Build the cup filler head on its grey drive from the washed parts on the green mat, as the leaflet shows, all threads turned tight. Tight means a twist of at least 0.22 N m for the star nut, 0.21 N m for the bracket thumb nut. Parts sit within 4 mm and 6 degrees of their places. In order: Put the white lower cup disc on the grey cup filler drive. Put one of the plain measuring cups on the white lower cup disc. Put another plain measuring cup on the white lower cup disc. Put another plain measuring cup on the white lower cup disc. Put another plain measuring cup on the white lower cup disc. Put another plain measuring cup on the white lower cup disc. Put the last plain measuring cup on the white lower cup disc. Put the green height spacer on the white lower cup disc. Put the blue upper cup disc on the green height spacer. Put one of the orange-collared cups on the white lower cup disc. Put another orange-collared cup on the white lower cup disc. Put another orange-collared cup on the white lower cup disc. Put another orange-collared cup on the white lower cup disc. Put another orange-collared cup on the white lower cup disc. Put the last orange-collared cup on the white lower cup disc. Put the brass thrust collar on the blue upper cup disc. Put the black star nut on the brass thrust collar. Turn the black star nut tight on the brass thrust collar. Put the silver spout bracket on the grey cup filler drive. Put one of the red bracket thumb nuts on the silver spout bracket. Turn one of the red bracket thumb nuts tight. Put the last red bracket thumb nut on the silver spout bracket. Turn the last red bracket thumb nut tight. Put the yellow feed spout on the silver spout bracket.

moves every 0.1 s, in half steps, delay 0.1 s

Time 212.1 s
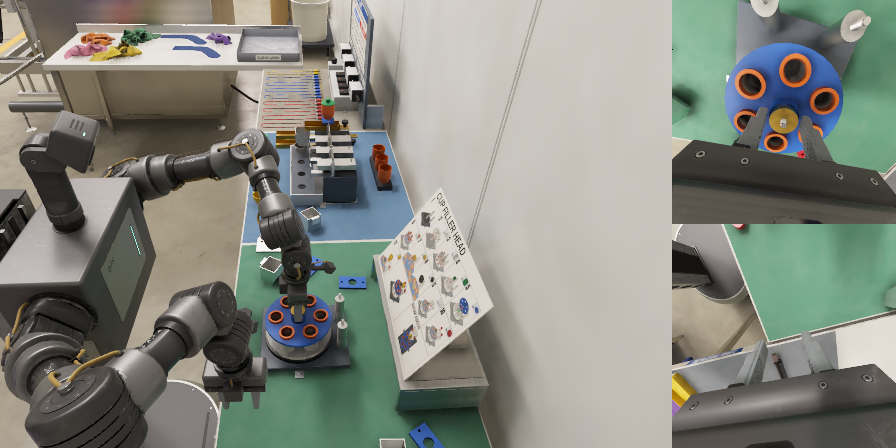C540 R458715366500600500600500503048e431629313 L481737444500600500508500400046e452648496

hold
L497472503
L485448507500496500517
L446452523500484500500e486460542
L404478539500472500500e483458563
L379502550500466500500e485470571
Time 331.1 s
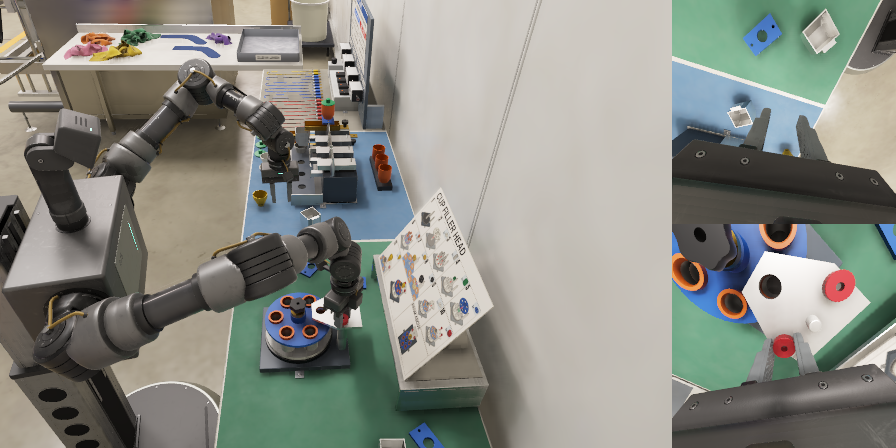C540 R510735435500600500556500583027e471641390 L462715538500600500401500484037e406629560

R500500500500540500500
R500500500500586500500
R502500499500616500500
R502500499500624500500
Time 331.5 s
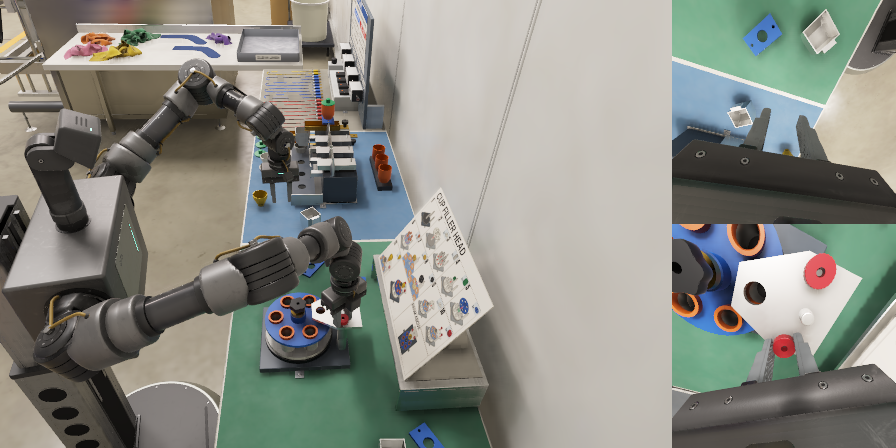C540 R510735436500600500583500556027e471643390 L462715538500600500401500484037e406629560

R500500497500624500500
R500500497500624500500
R499500498500626500500e506516495
R497500497500626500500
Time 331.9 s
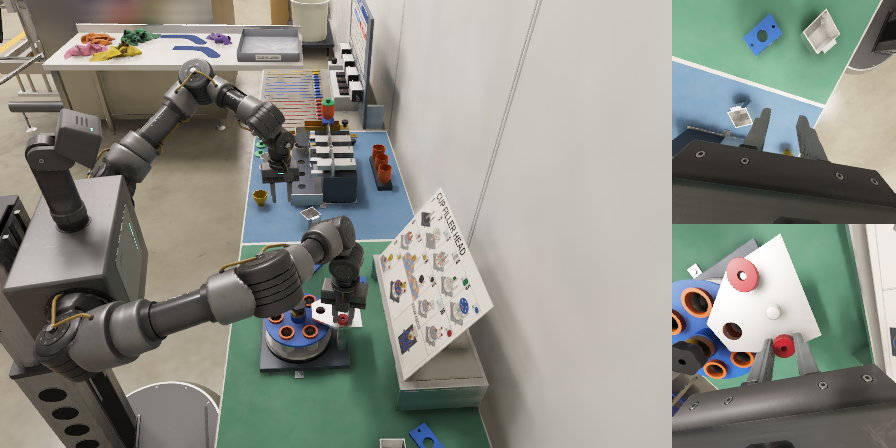C540 R510735436500600500596500473027e474649388 L462715538500600500401500484037e406629560

R497500497500624500500e502504499
R497500497500624500500e500498500
R496500498500624500500e498496501
R496500498500624500500e500500500
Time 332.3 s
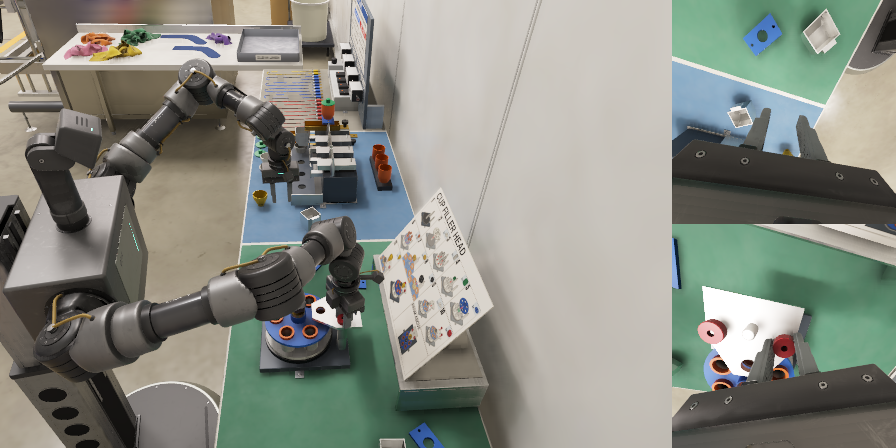C540 R511735435500600500530500404027e474650387 L462715538500600500401500484037e406629560

R496500498500622500500e500498503
R494500500500624500500e502502499
R494500500500624500500e500500500
R494500500501626502500e500498500
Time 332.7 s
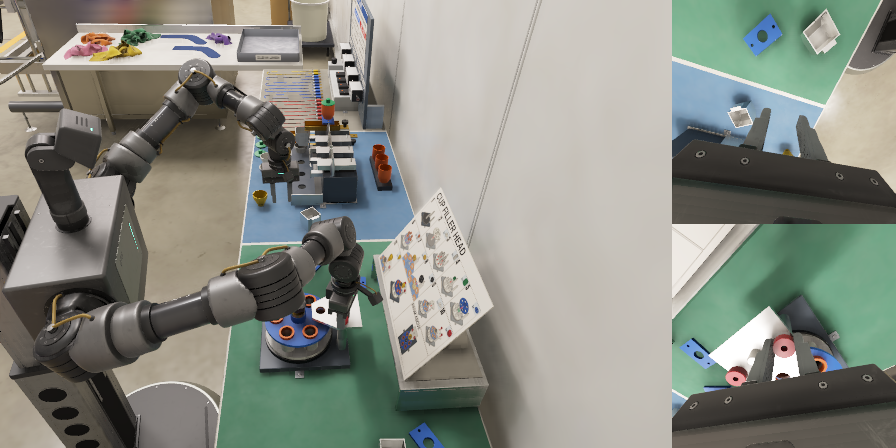C540 R511735435501600500455500410027e474650387 L462715538500600500401500484037e406629560

R496500501501622502500e500500500
R496502501501624502500e500500500
R496500501500622500500e500502500
R497502503500624500500e500502500
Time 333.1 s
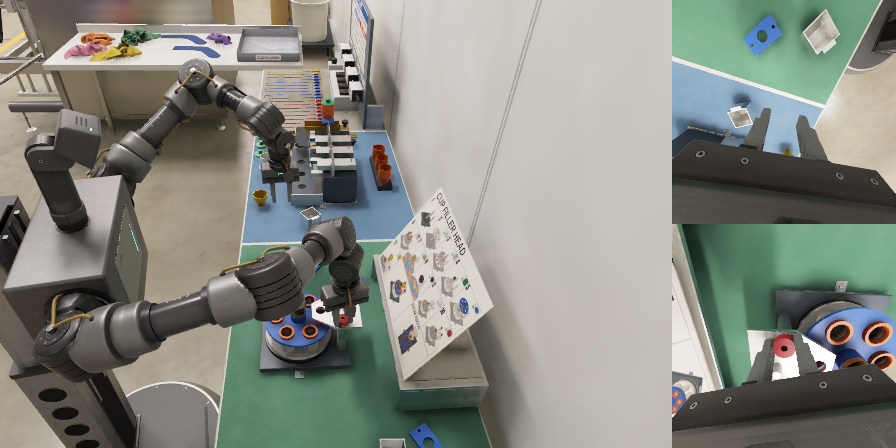C540 R510735435500600500401500487027e474650387 L462715537500600500401500484037e406629560

R497502503500624500500e500500500
R497502503500622500500e498498501
R497502503500624500500e500500500
R498502504500624500500e500502500
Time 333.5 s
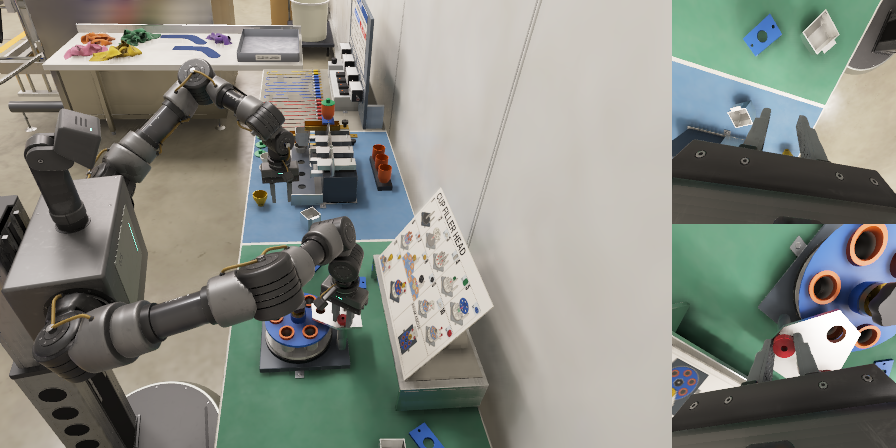C540 R510735435500600500419500559027e474650387 L462715537500600500401500484037e406629560

R500502503500620500500
R500502503500616500500
R500500503500580500500e503512495
R501500502500536500500
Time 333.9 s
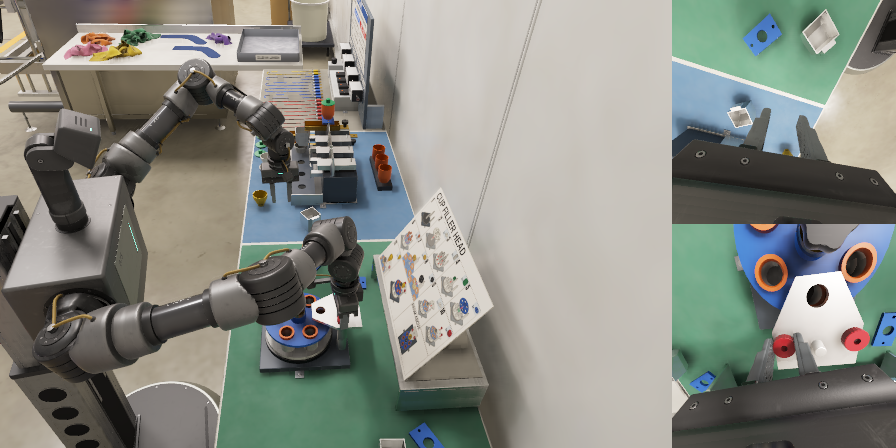C540 R510735435500600500492500600027e475652387 L462715537500600500401500484037e406629560

hold
hold
hold
R500500500500498500511
hold
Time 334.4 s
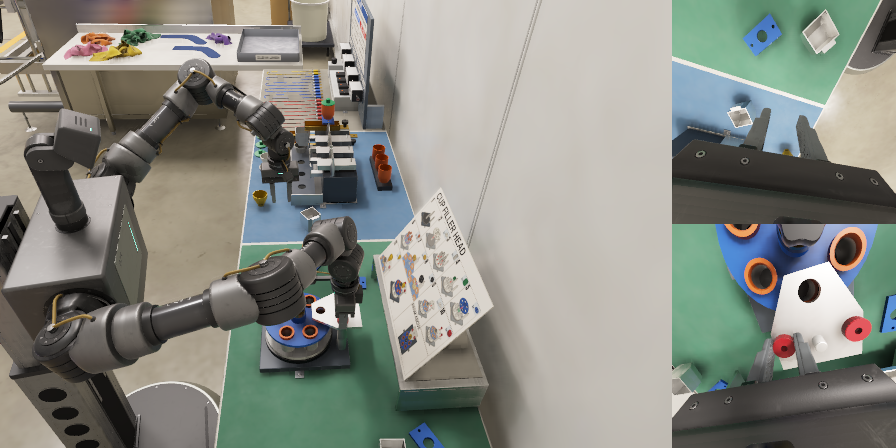C540 R510735435500600500496500600027e475652387 L462715537500600500401500484037e406629560

hold
hold
R500500500500482500500
R500500500500438500500
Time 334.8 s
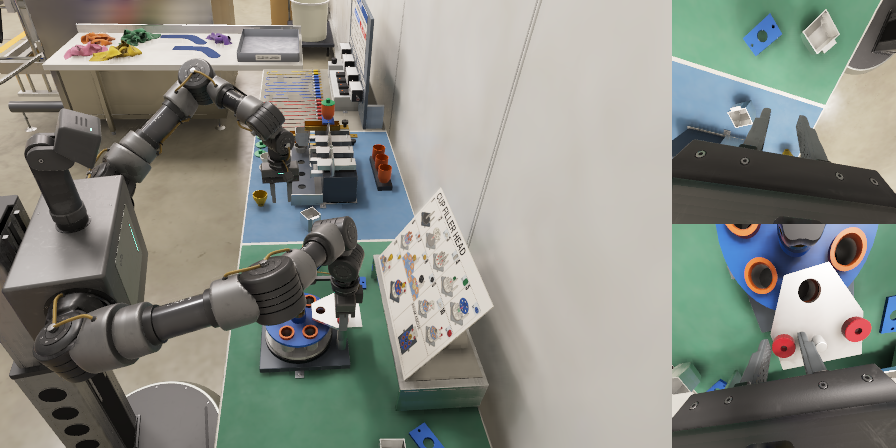C540 R510736435500600500491500600038e475652387 L462715538500600500401500484037e406629560

R500500500502398499500
R498500501500380500500e491476505
R499500498500376500500
R500498500500376500500e488470510
